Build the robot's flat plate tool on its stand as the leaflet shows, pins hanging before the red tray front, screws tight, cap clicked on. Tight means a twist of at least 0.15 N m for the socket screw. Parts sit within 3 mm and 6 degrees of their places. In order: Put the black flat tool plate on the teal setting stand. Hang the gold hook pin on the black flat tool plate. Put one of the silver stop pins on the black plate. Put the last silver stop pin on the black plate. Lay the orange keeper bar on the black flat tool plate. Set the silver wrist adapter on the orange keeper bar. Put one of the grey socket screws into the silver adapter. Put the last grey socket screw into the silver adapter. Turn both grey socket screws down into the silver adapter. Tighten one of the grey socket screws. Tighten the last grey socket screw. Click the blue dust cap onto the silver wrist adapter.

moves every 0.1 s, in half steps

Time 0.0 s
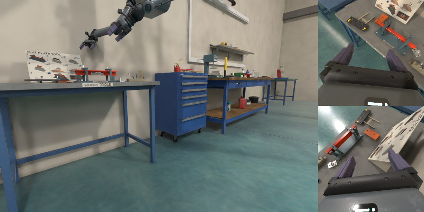C509 R323421652490566425401491506094e402377644 L424428526422562510522512597094e549357522

hold
B500505505
B500516516
B500531530
B501545543
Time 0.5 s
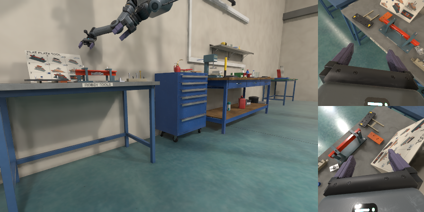C509 R329421635495566425400491499094e407377635 L437428516421561505515512598094e559357520

B502553551
B503554553
B504551549
B504542541
B503529528
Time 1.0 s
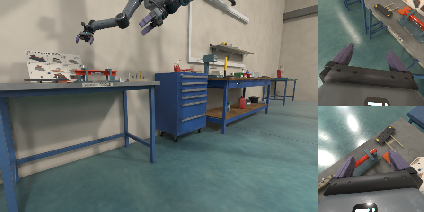C509 R350421585509566425402492481094e427377599 L478428487422562491498512599094e598357514

B501513514
B502508509
B507516520
B513532536
B516545550
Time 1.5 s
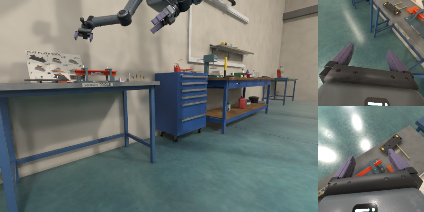C509 R360421561515566426404491472094e435377583 L496428475423562484489512599094e612357512

B518551556
B518551556
B516545550
B513535539
B508521523
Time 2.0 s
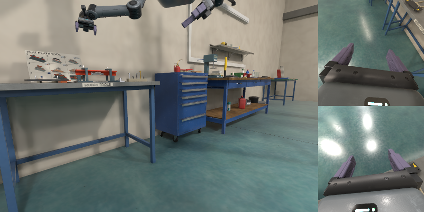C509 R388421514529566430411492455094e459377548 L538428455427562470471512595094e646357513

hold
hold
hold
hold
hold
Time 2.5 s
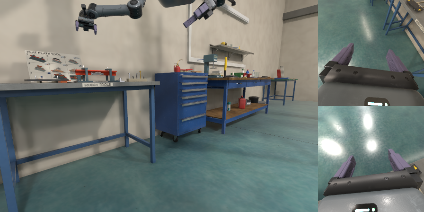C509 R388421514529566430411491455094e460377546 L538428455427562470471512595094e648357513

hold
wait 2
R496500501502498502500
R491498504503496507500
R487498505504494511500
R482498506507490514500
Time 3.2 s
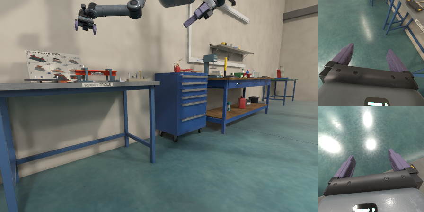C509 R386421514528568432413488452094e460378546 L538428455427562470471512595094e649357513

R478498508509488516500
R476496509510486521500e485512523
R474496509511482523500
R471496510513478525500
R469496510514474530500
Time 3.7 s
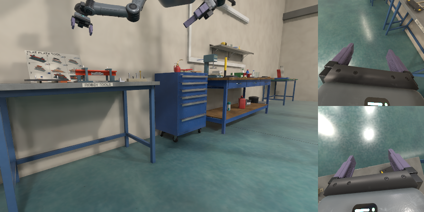C509 R379420516523580444425478438094e456380552 L538428455427562470471512595094e649357513

R469498510518472530500e480514535
R472498508520468531500e477516542
R474500509521464533500e477514542
R476504507523460534500e478512544
R478508508525456534500e478510546
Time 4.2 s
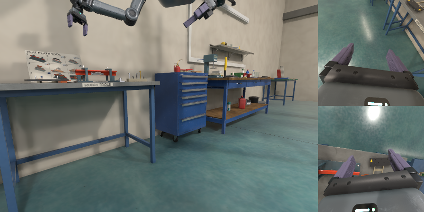C509 R372420519510594467458474413094e449384563 L538428455427562470471512595094e649357513

R480512508527452535500e477510550
R481514510531446535500
R483516511535440538500
R483514511536430541500
R490516510538420541500
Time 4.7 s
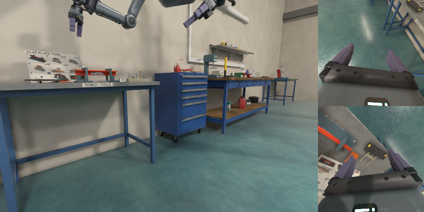C509 R366424521484599497518500402094e443386579 L538428455427562470471512595094e649357513

R498522508541414539500
R509530504543410536500e469492579
R513526499541410536500e464484574
R507506487539412539500e455474568
R495482474534416542500e442460559
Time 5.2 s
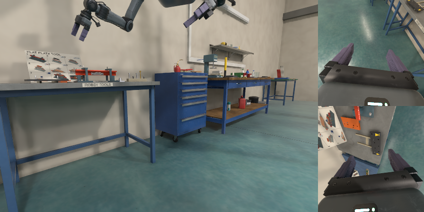C509 R368429521446584505574550455094e432383600 L539428455427562470471512595094e649357513

R489462467527422545500e434450551
R493458468525426544500e433442545
R505466477528428543500e436436541
R517476489530430541500e439432538
R524486503530434539500e443428535
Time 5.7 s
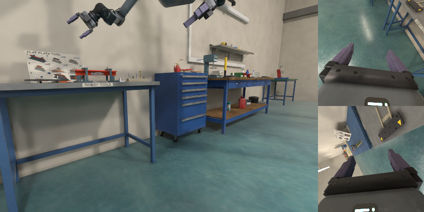C509 R368420514422558476553581524094e414366612 L538428455427562470471512595094e649357513

R529494518533436536500
R530500533536438534500
R530506549536442532500e456416523
R528506561536446530500e457410517
R524504571536450530500e464414515
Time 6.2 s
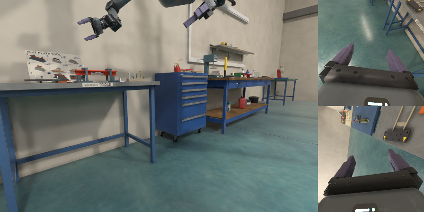C509 R376420525428546449499574567094e401343620 L538428455427562470471512595094e649357513

R520502580535454526500e473418513
R516496585534458524500e477416509
R511490590532460523500e481418502
R507486590530464523500
R503480589528468520500
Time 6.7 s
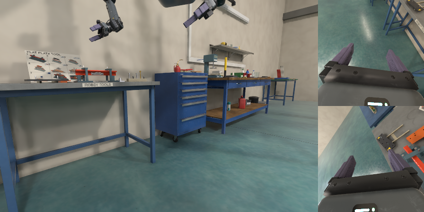C509 R380418549440549437455544577094e395321622 L538428455427562470471512595094e649357513

R502476584527472518500
R501472580525476518500
R500470574523478515500
R498468567521480515500e501440496
R498468559517484514500e502450498
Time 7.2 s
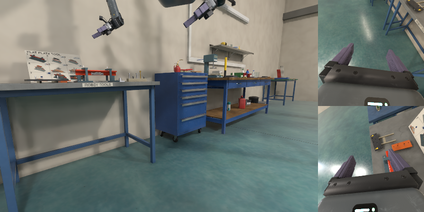C509 R381410571447555436432517571094e394302620 L538428455427561470471512595094e649357513

R497470551516486512500e503458495
R499472545514488509500e504462493
R498474536510490508500e503468495
R498480526509492506500e503474495
R498486518507494506500e504482501
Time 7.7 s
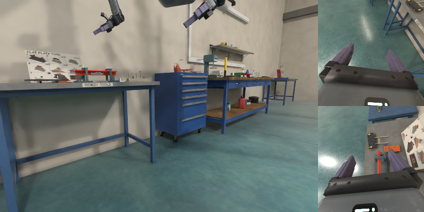C509 R380402582449559437424502564094e395292619 L538428455427562470471512595094e649357513

R499490512e502490500
R501494506
hold
hold
hold
R500504500 L500502500
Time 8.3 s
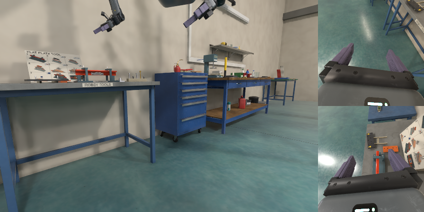C509 R380401584449559437423500564094e395291619 L538428455427562470471512595094e649357513

R500512500e500510500 L500510500e500510500
R500522500e500520498 L500522500e500522500
R500530500e500530498 L500532500e500532500
R500538500e500538500 L500540500e500538500
R500548500e500548502 L500548500e498544502
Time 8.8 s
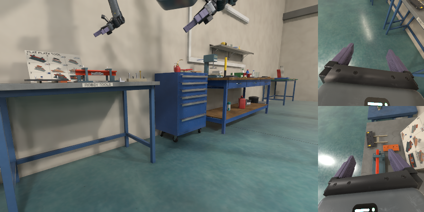C509 R380408584449559437423500564094e395298619 L538435455427562470471512595094e648363513

R500548500e500548502 L500548500e498544502
R500546500e500544502 L500544500e498542502
R500540500e500538500 L500538500e500538500
R500538500e500536500 L500538500e500538500
R500536500e500536498 L500538500e500538500
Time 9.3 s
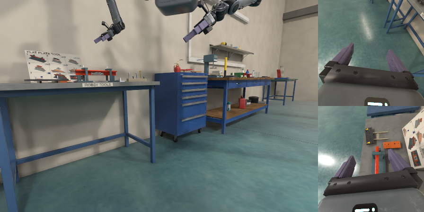C509 R380420584449559437423500564094e395310619 L538447455427562470471512595094e648375513

R500536500e500536498 L500536500e502538500
R500538500e500538500 L500538500e500540500
R500542500e500540500 L500542500e500540500
R500540500e500538500 L500540500e500540500
R500538500e500538500 L500538500e500540500
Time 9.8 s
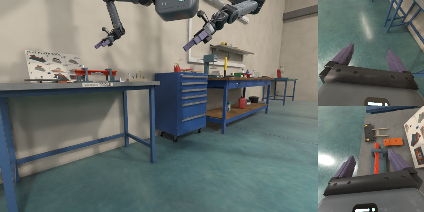C509 R380431584449559437423500564094e395321619 L538458455427562470471512595094e648386513

R500538500e500538500 L500538500e500538500
R500540500e500538500 L500540500e500538500
R500538500e500536498 L500536500e500538500
R500536500e500536498 L500536500e502538500
R500540500e500540500 L500542500e500540500
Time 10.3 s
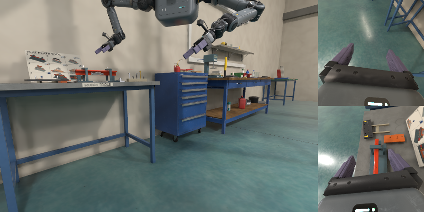C509 R380442584449559437423500564094e395332619 L538469455427561470471512595094e648397513

R500540500e500540500 L500542500e500540500
R500536500e500536498 L500536500e502538500
R500528500e501528496 L500526500e504534499
R500518500e503516497 L500518500e504522499
Le502508498
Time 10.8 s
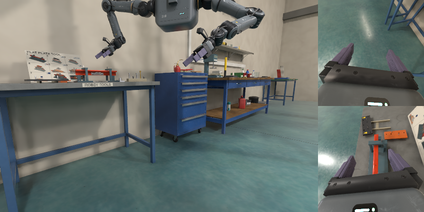C509 R380450584449559437423500564094e395341619 L538477455427562470471512595094e649406513

hold
L500500500
hold
hold
R484510478
R467522454
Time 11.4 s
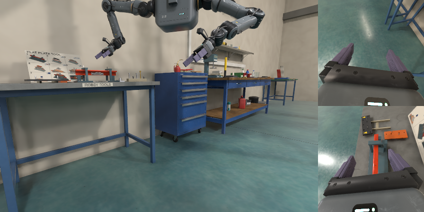C509 R379451582448559437423500564094e395341619 L538477455427562470471512595094e649406513

R454530437
R448534429
R447534425
R445534425
R445534425
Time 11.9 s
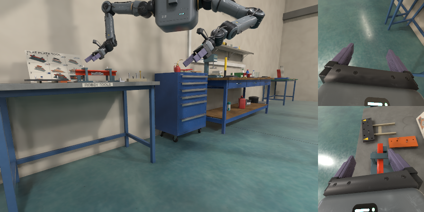C509 R365461563448558437423500564094e395347620 L538477455427562470471512595094e649406513

R445534425
R447534425
R447534425
R445536425
R445536425
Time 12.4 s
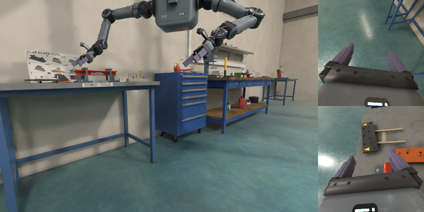C509 R349470541449558437423500564094e394363620 L538477455427562470471512595094e649406513

R445534425
R447534425
R447538425
R447540425
R446540427
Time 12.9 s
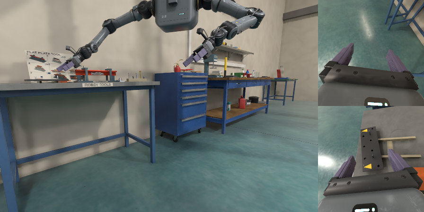C509 R334481520449559437423501564094e396387611 L538477455427562470471512595094e649406513

R450538430
R460532440
R469526454
R482514478502500500500
R493504492
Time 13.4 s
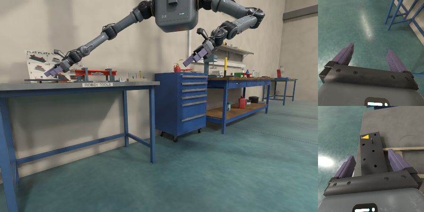C509 R324488506449559437423501564094e401401594 L538477454427562470471512595094e649406513

hold
hold
R498510498
R493520492
R494526490500500502500
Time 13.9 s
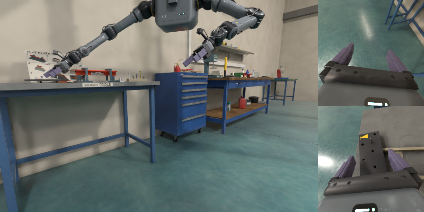C509 R323491506449559438423500564094e403403590 L538478455427562470471512595094e649406513

R494526490
R493524492
R493520492
R495512495
hold
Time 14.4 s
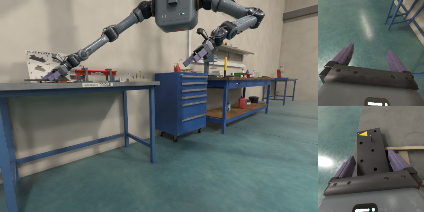C509 R321497504449559437423500564094e407409580 L538477455427562470471512595094e649406513

R500500500
R500500500500500500460
R500500500500500500460
R500500500500500500460
R500500500
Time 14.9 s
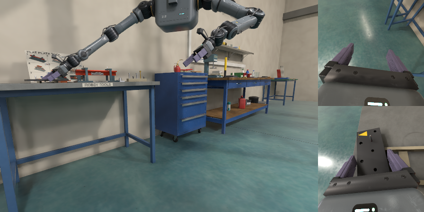C509 R321497504448559438423500564081e407409580 L538477455427562470471512595094e649406513

R500500500500500500460
R502500500500500500460
R502500500500500500490
R500500500500500500490
R500500500500500500490
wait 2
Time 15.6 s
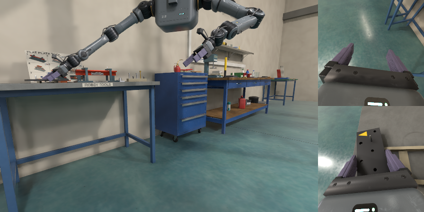C509 R321496504448559438423500564080e407409580 L538477455427562470471512595094e649406513

hold
hold
R502474502
R504446509
R510426529500502502500
R523420544
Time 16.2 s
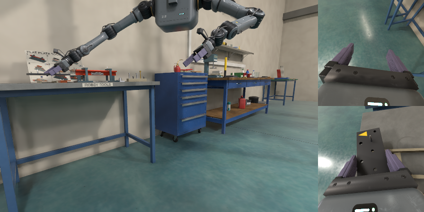C509 R324486508447559439424499565080e401401594 L538477455427561470471512595094e649406513

R537422555500502500500
R542426562498504500500
R546436569498504500500
R549448574498504500500
R553462579500504500500
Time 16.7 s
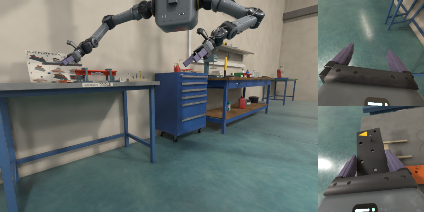C509 R337469527445559441426499568080e394375616 L538477455427562470471512595094e649406513

R556472584500504500500
R555476586498504500500
R555478588498506500500
R555480588500506500500
R555480586500506500500
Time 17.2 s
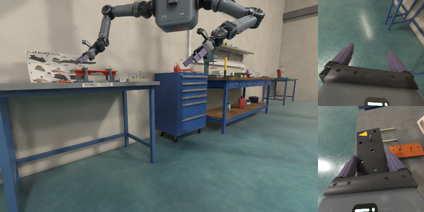C509 R353464551443559444430500571080e394353619 L538477455427562470471512595094e649406513

R555484586500506502500
R555492588500506502500
R557500588
R555506586498504500500
R546510571498506500500
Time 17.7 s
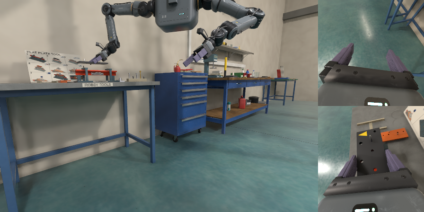C509 R369464575440559446433500575080e394349620 L538477455427562470471512595094e649406513

R535510555
R520504531
hold
hold
hold
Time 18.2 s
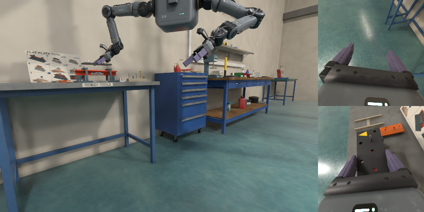C509 R372465580439559447434500575080e394353621 L538477455427562470471512595094e649406513

hold
hold
hold
R498498502
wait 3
R500506500
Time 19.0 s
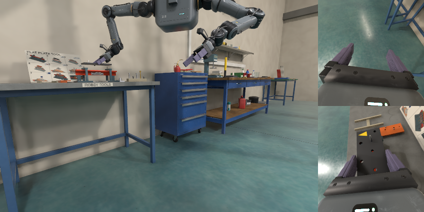C509 R372465580439559447434500575080e394353621 L538477455427562470471512595094e649406513

R498514498
R498520498
R500520500
R500520502
R498518500
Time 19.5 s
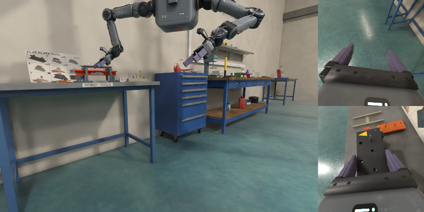C509 R372471580439559447434500575080e394358622 L538477455427562470471512595094e649406513

R500510500
hold
hold
R500500500500500498514
hold
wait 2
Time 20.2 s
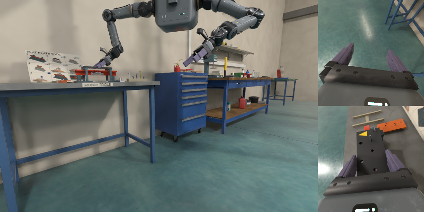C509 R372472580439559447434500575082e394360622 L538478455427562470471512595094e649406513

hold
hold
R500498500
R500486500
R500472500
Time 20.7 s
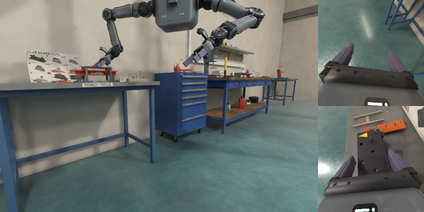C509 R372470580439559447434500575094e394358622 L538478455427562470471512595094e649406513

R500466500
R500470500
R500482500
hold
hold
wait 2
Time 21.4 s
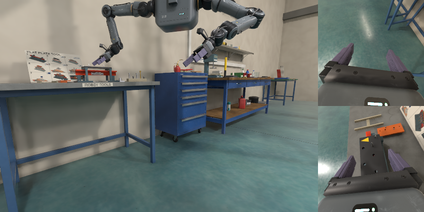C509 R372465580440559447434500575094e394352620 L538477455427562470471512595094e649406513

hold
B499507506
B498521517
B497536529
B496547538
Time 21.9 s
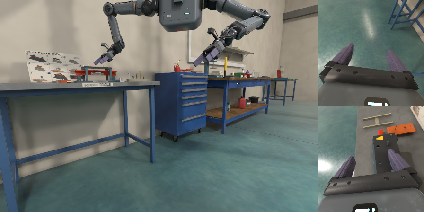C509 R383464567443559443430500571094e401352612 L557478452429562465465512593094e660406516

B494554545
B494557547
B494556546
B495551542
B496542535
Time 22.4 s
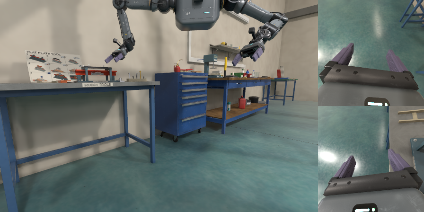C509 R418465535454560434419500558094e427352582 L609477452436562454449512585094e699406533

B497529524
B499515512
R494496501500500502500
hold
hold
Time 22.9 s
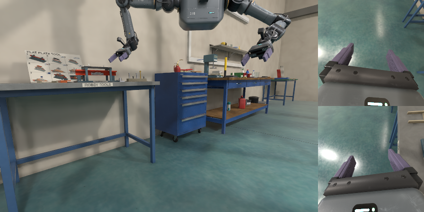C509 R424464530455559433417500556094e436352575 L618477453438561452447512584094e709406538

hold
hold
hold
R500496500
R500482500
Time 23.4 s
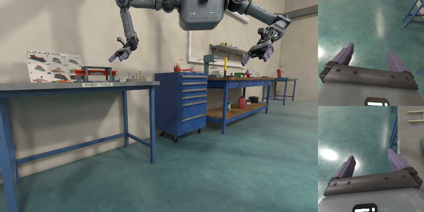C509 R425464530455559433417500556094e435352575 L618477453438562452447512584094e709406538

R500466500
R500452500
R500446500
R500452500
R500464500
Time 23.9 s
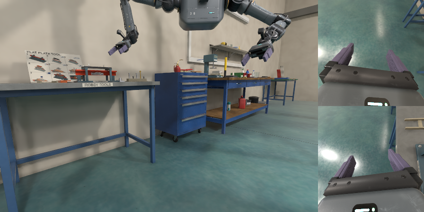C509 R425451530455559433417500556094e437340572 L618477453438561452447512584094e709406538

R500480500
hold
hold
hold
R500502502
R500508510502504498500
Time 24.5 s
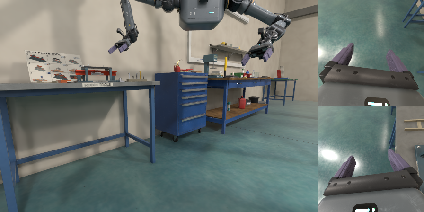C509 R425450531455559433417500556094e438337571 L618477453438562452447512584094e709406538

R500520529509512496500
R499532551514520493500
R500544574519528490500
R503550599524536491500
R508548623528544494500
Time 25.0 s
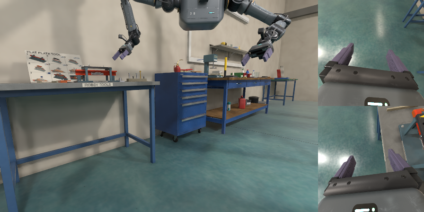C509 R425460550445572457434494575094e438339571 L618477453438562452447512584094e709406538

R516542643531550497500e497512512
R523532658535552501500
R530520662532552505500
R537506653527550508500
R543498634518546510500
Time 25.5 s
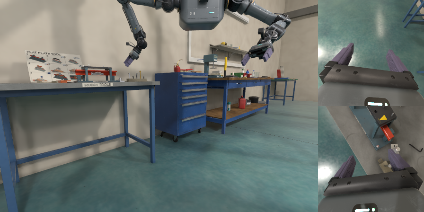C509 R433466592434575507475470592094e437344574 L618477453438562452447512584094e709406538

R545496612510544512500e495530505
R546494598503540515500e497538505
R545488587501536516500e494536509
R545484583498532518500e497538514
R542480570494526519500e497536514
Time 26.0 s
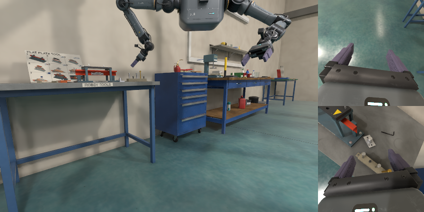C509 R444463616430565530512469594094e436354576 L618477453438562452447512584094e710407538

R539474564492522519500
R534474552490518518500
R531474546490514518500
R528476533488510518500
R526478524484508515500
